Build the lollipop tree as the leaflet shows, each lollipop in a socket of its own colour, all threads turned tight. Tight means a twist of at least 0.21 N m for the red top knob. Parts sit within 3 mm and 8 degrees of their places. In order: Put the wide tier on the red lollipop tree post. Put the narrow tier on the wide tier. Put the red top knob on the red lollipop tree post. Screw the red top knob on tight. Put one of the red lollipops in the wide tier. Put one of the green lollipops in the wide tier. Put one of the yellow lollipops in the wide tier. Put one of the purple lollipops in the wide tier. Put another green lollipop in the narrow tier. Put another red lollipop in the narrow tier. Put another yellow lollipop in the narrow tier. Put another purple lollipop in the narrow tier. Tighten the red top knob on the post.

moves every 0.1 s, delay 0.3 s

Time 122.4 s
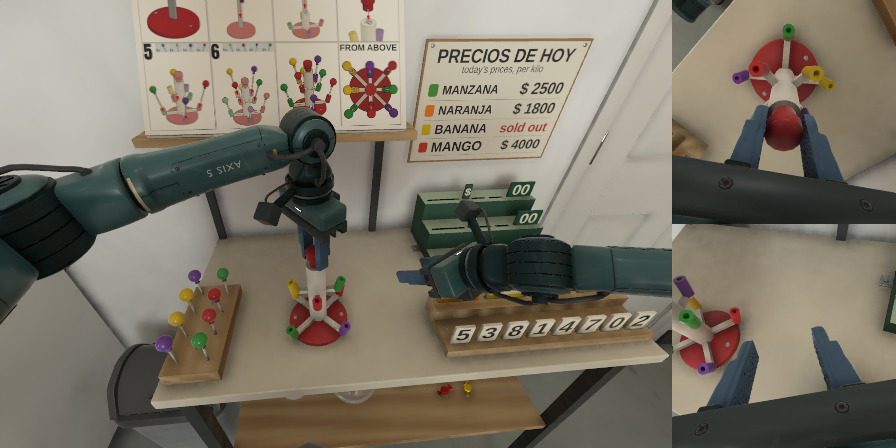C535 R536593346457565563582500557052e623535278 L491582342500600501436499576030e425538306 E495535

L500500501501499501513
hold
L500500500500500501500
hold
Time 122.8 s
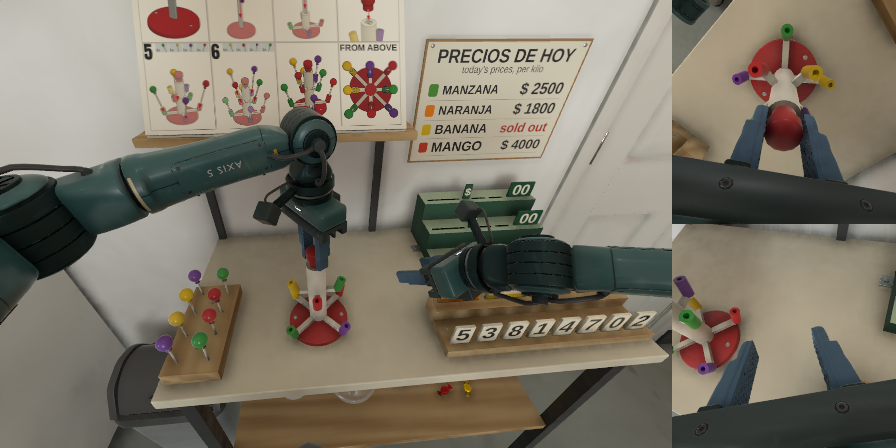C535 R536593346457565563582500557052e623535278 L491582343500600501436499577030e426538306 E495535

L500500500500488500500
L500500500500467500500
L500500500501453500500
L500500500501448499500
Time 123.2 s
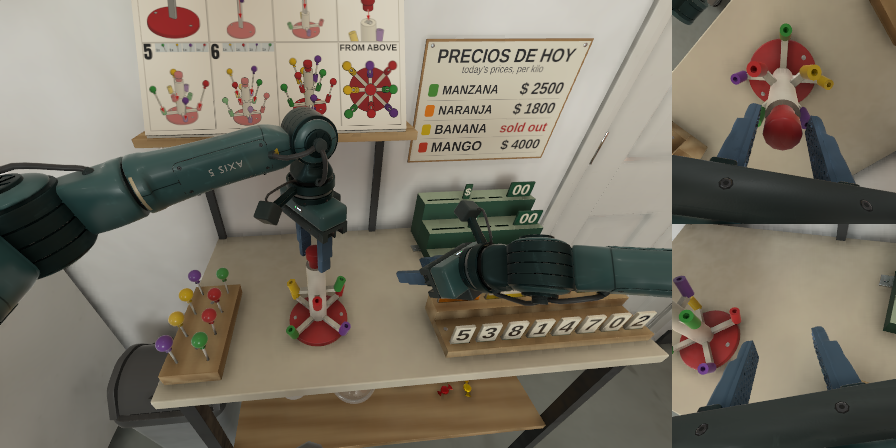C535 R536593346457565563582500557052e623535278 L491582343499600501436498577043e426538306 E495535

L500500500500447499500
L500500500500447499500
L500500500500447500500
L500500500500447500500
